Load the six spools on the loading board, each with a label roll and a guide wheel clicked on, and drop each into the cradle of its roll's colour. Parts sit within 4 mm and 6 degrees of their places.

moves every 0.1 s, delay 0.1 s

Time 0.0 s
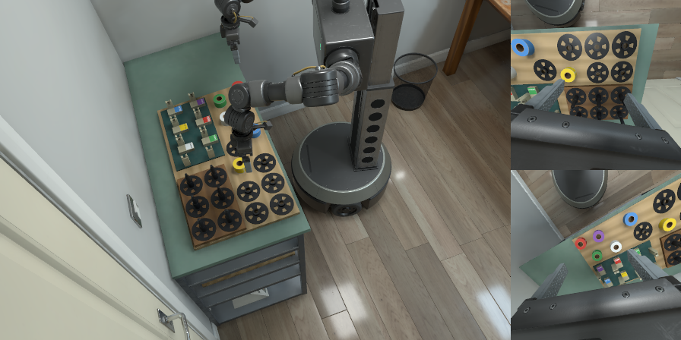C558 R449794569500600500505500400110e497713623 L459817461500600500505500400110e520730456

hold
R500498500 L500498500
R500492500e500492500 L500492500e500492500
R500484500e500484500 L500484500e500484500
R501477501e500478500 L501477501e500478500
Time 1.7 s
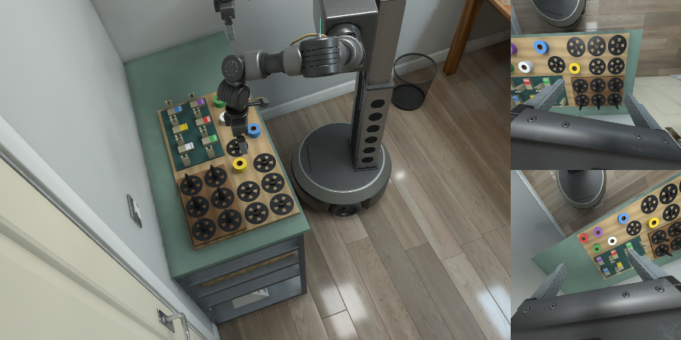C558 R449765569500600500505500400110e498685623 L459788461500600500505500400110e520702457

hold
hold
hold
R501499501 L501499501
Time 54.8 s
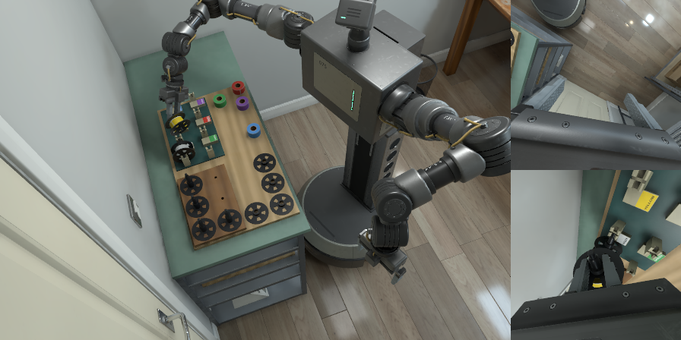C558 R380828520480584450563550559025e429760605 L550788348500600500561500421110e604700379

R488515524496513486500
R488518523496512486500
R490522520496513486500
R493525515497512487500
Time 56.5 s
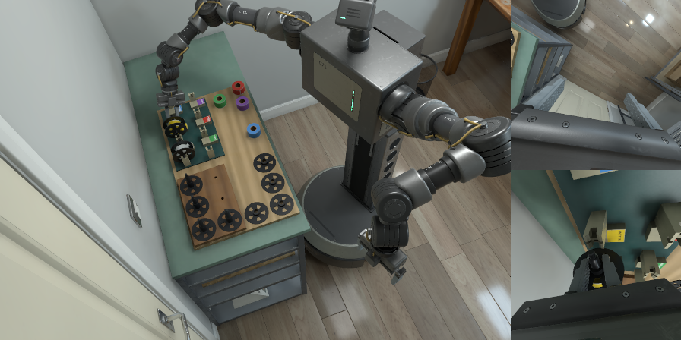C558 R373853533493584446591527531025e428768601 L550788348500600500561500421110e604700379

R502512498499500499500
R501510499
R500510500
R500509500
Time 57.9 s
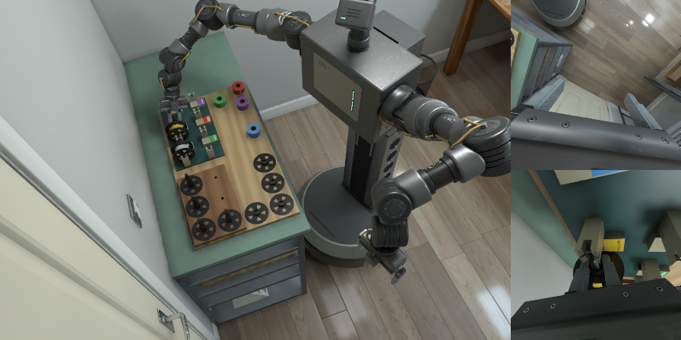C558 R374859532494583445592527530025e427771600 L550788348500600500561500421110e604700379

R501499500500500500516
hold
hold
hold
hold
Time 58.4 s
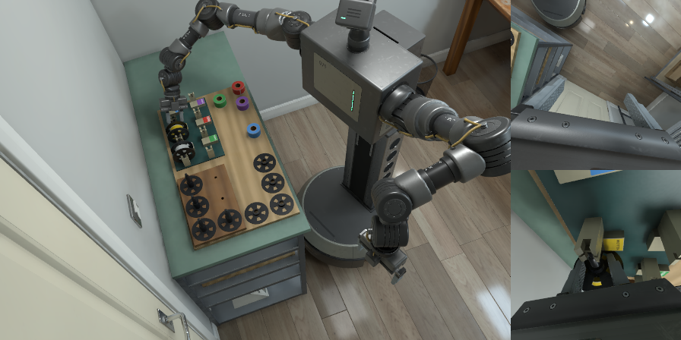C558 R374859532494583445592527530041e427771600 L551788348500600500561500421110e604700379

hold
hold
hold
hold
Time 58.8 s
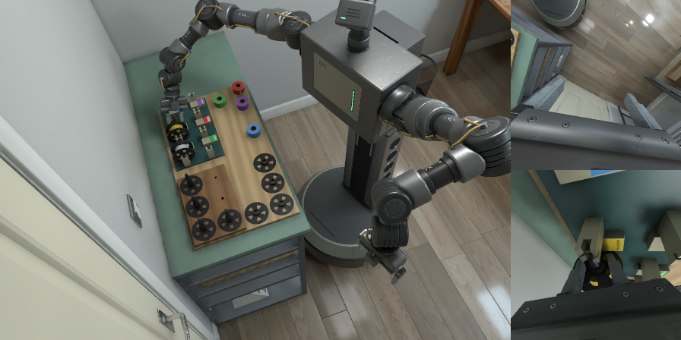C558 R374859532494583445592527530041e427771600 L550788348500600500561500421110e604700379

hold
hold
hold
hold
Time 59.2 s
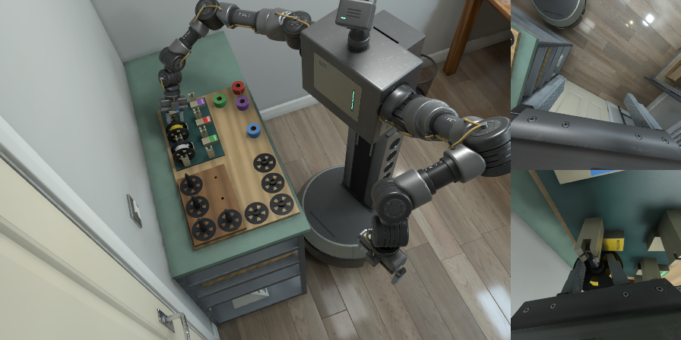C558 R374859532494583445592527530041e427771600 L550788348500600500561500421110e604700379

R501491506
R502481513
R504470521503497501500
R510467525506493501503
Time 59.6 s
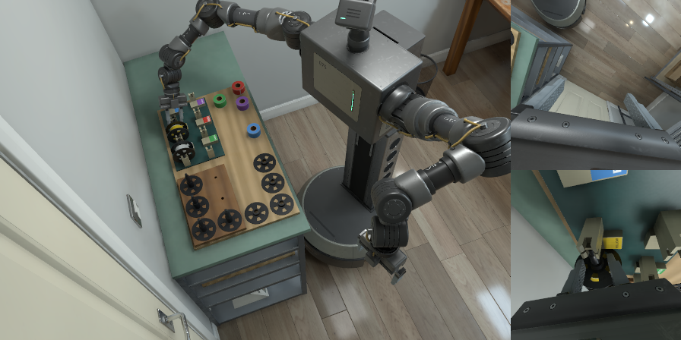C558 R375854536494584446591527530041e429768604 L550788348500600500561500421110e604700379

R522474528509490502500
R534487530512487502512
R542499532514485502500
R543505532514485502510
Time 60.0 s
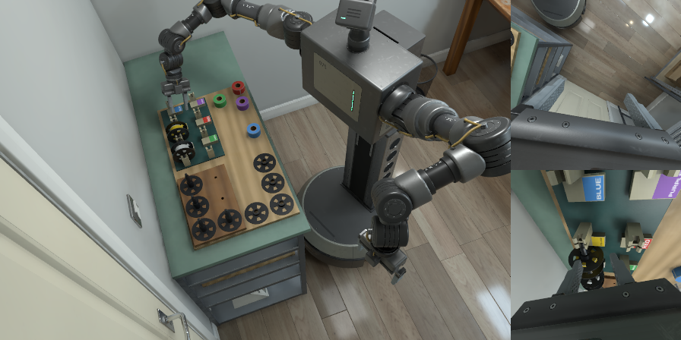C558 R385845547498590457585524547053e435763613 L550788348500600500561500421110e604700379

R543509532514486502500
R543510532514485502508
R544510532514485502500
R544510532514485502500
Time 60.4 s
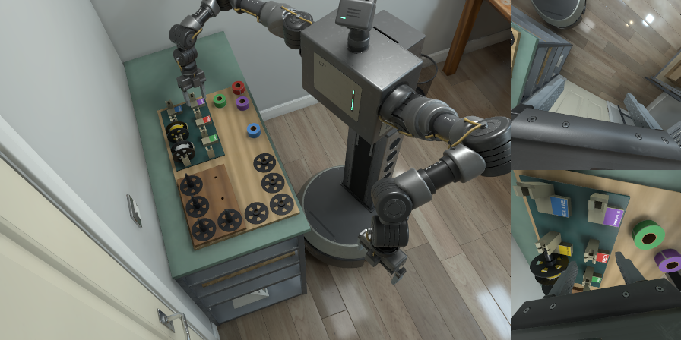C558 R400848559501596473574517565071e440763619 L550788348500600500561500421110e604700379

R542511530514486502500
R537512527514487502500
R523516517511489501500
R510518506507492500500
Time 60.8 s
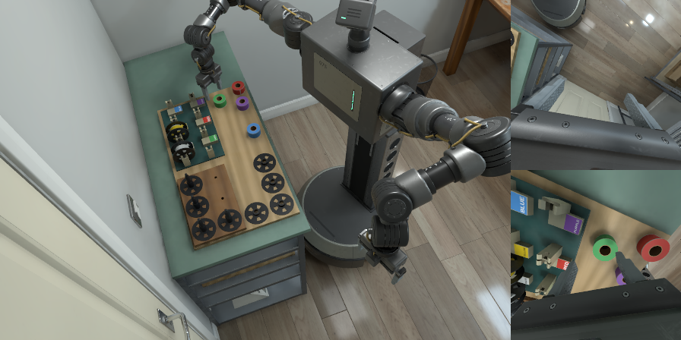C558 R417853571501600493559505581071e446763624 L551788348500600500561500421110e604700379

R501514500504496500500
R499507499
R500502500
hold
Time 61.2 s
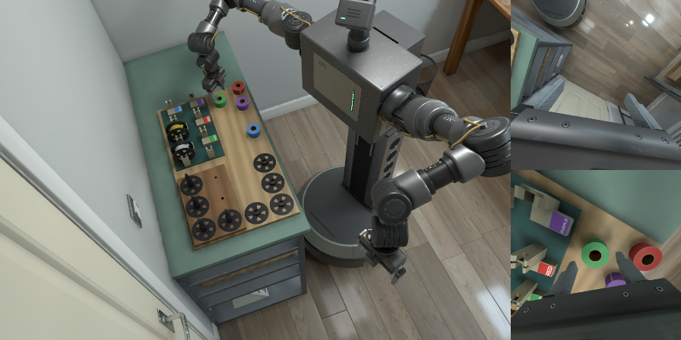C558 R419858573501600500553500585071e444764622 L550788348500600500561500421110e604700379

hold
hold
hold
hold
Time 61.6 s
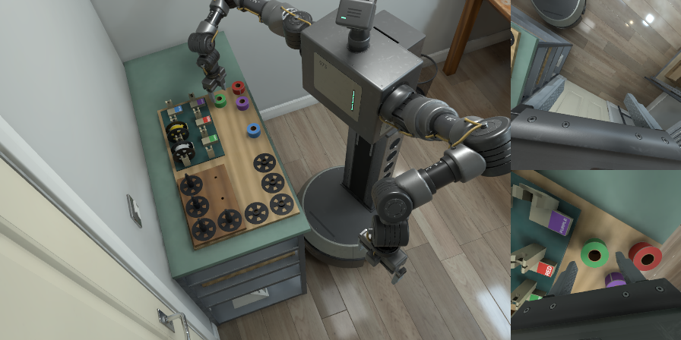C558 R419858573501600500553500585071e444764622 L550788348500600500561500421110e604700379

hold
R499510500
R497521500501499501500
R497527500
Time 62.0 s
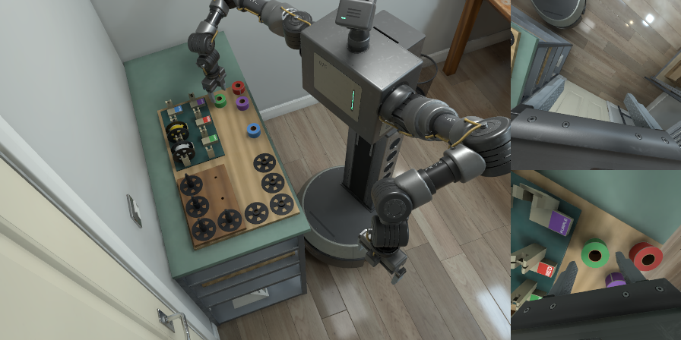C558 R419861573501600500553500585071e442765621 L551788348500600500561500421110e604700379

R498524500500500501500
R500515500
hold
hold
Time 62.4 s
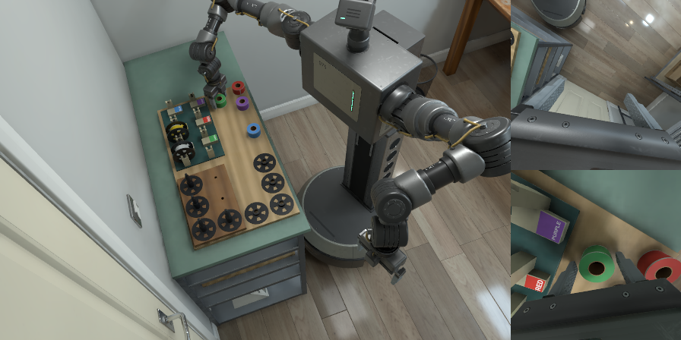C558 R418869573500600500552500585071e441767619 L550788348500600500561500421110e604700379

R501500500500500500481
R500500500
hold
hold
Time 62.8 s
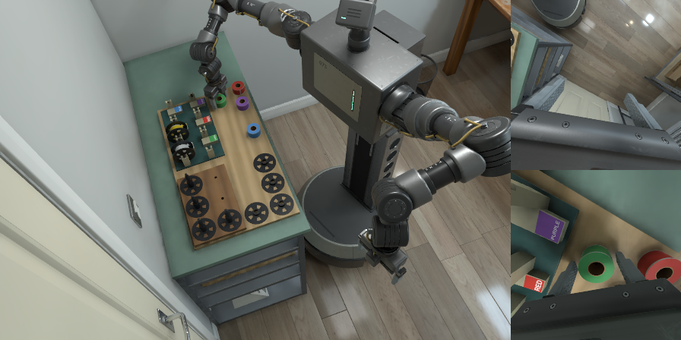C558 R418869573500600500552500585061e441767619 L550788348500600500561500421110e604700379

hold
hold
R500500500500500500497
R500500500500500500497
R500500500500500500497
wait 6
R500490499500498500500
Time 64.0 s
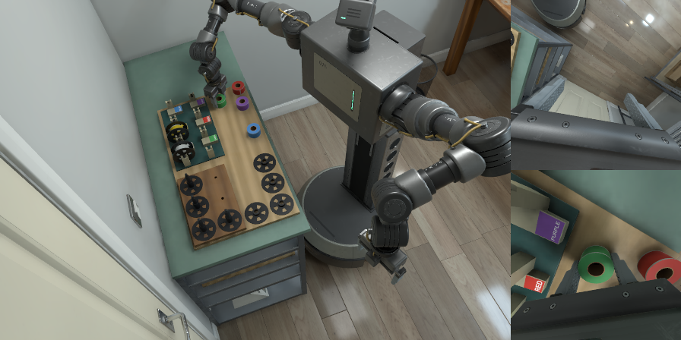C558 R418869573500600500552500585054e441767619 L550788348500600500561500421110e604700379

R500480495500496500500
R501476480500490500500
R504479462500485500500
R505483449500482500500
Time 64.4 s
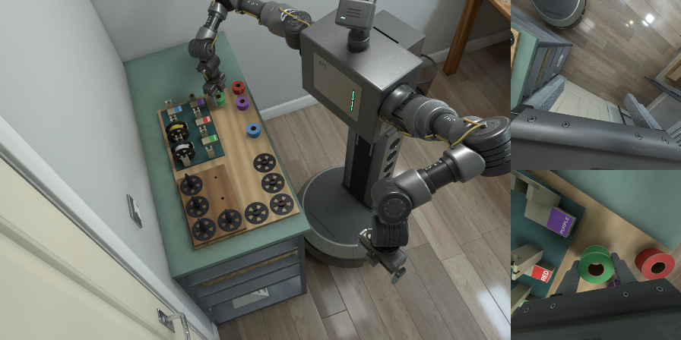C558 R418862568500600500544500590054e438766616 L551788349500600500561500421110e604700379

R505488445500481500500
R505490443500481500500
R506490443500482500500e469498451
R507490443500482499500e470490446
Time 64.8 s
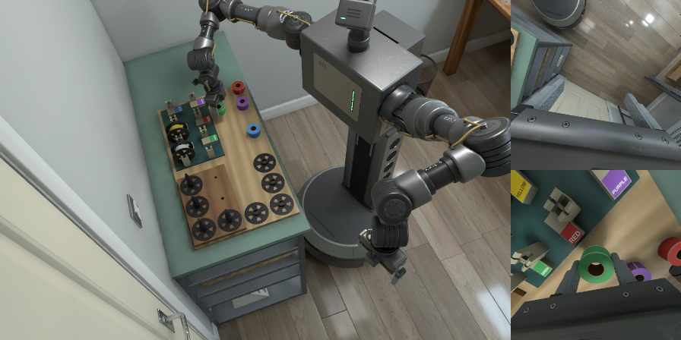C558 R421857546499600500519500598054e426767599 L550788348500600500561500421110e604700379

R506490444500482499500e473482443
R506489443500481500500e477478440
R506489444500481500500e482480441
R506490444500481500500e487484439
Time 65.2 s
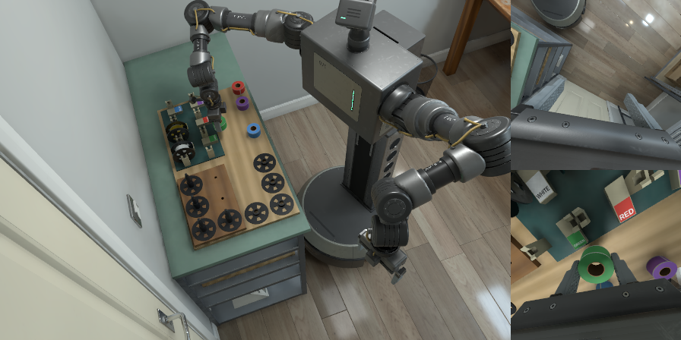C558 R423853523500600500492500600054e417759574 L550788348500600500561500421110e604700379

R506490445500482500500e491489444
R506489444499482500500
R506489443499482500500
R506490444500482500500
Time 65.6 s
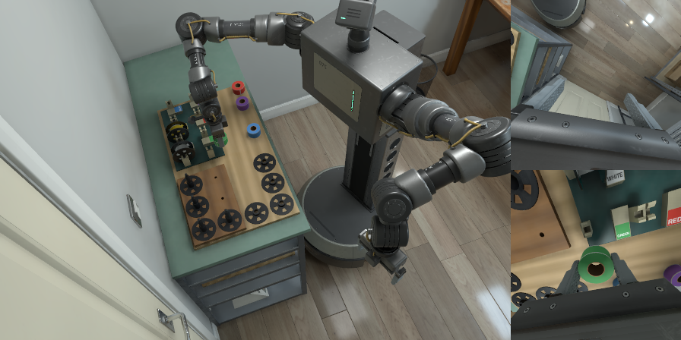C558 R426849500500600500467500594054e414755551 L550788348500600500561500421110e604700379

R506490444500482500500e507483442
R506489443499482500500e511480443
R505489444499481500500
R506489445500482500500
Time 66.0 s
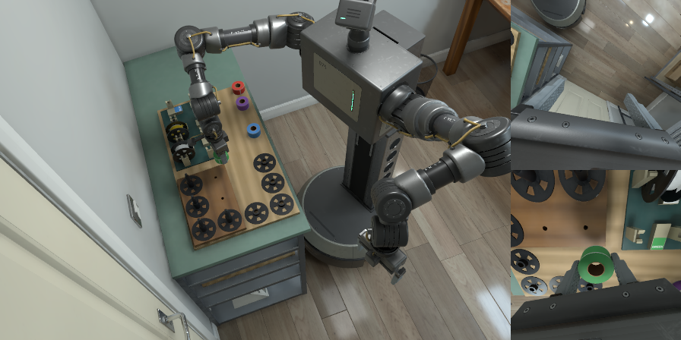C558 R428845477500600500444500583054e418749528 L550788348500600500561500421110e604700379

R506489444500482500500
R505490444499482501500
R505490444499482501500
R506490444499482500500
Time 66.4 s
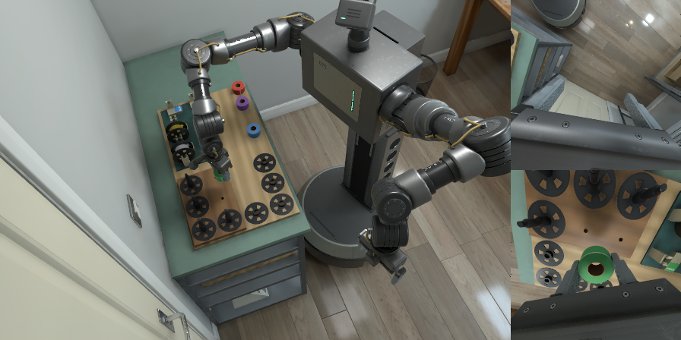C558 R431840454500600500424500565054e427747507 L550788348500600500561500421110e604700379

R506490444500481500500
R506491447500482500500
R505493450499483501500
R503502466499489501500
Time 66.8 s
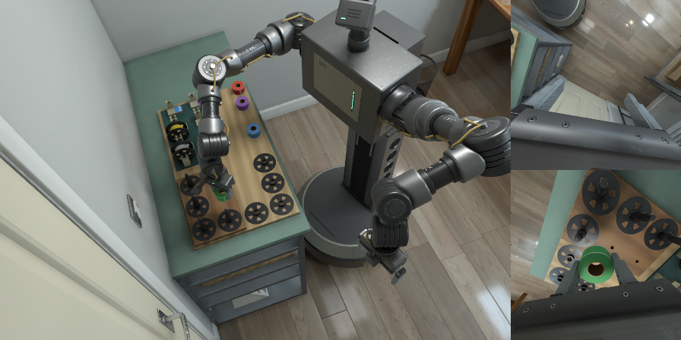C558 R433837434501600500411500546054e438747492 L550788348500600500561500421110e604700379

R501511483499495501500
R499512496500499500500
R498506500
hold
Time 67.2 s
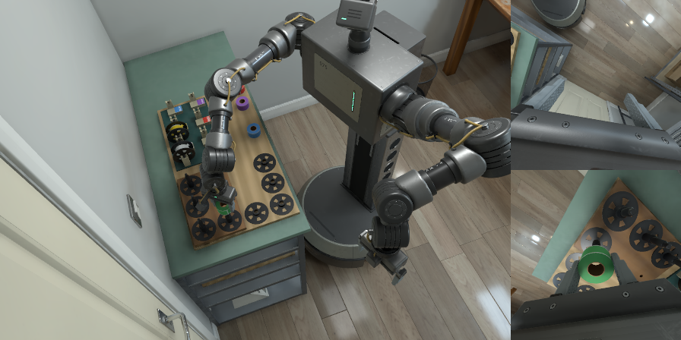C558 R434840424500600500407500537054e447751482 L551788348500600500561500421110e604700379

hold
R501500500
hold
hold
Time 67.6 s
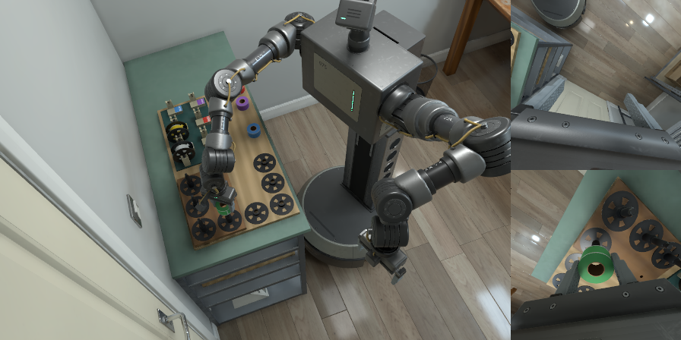C558 R435840424500600500407500537054e447751482 L551788348500600500561500421110e604700379

hold
hold
R500510500499500501500
R500520499
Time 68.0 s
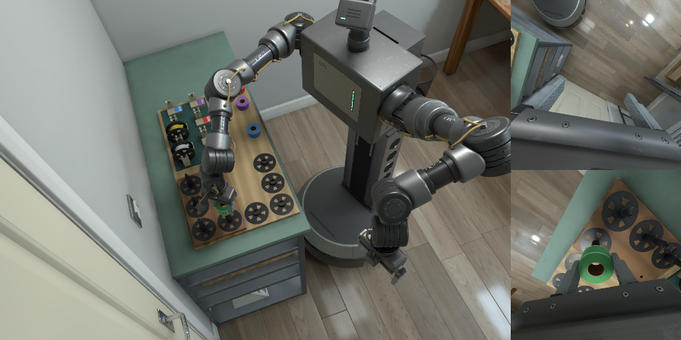C558 R434840424500600500407500537054e447751482 L550788348500600500561500421110e604700379

R500531500
R499535500
R500535501
R500530500
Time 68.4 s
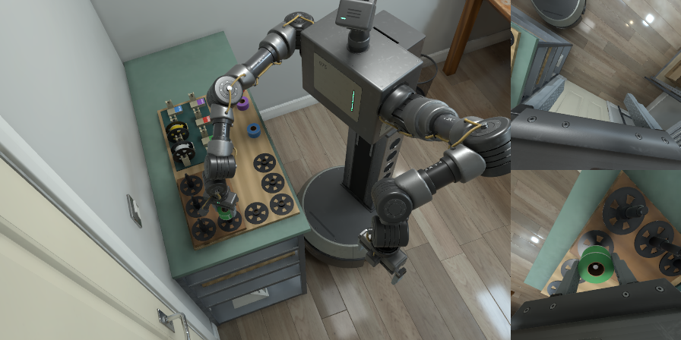C558 R434853424499600499407500537054e448761481 L550788348500600500561500421110e604700379

R500525500
R500521501
R500513500
R500507500500499500517
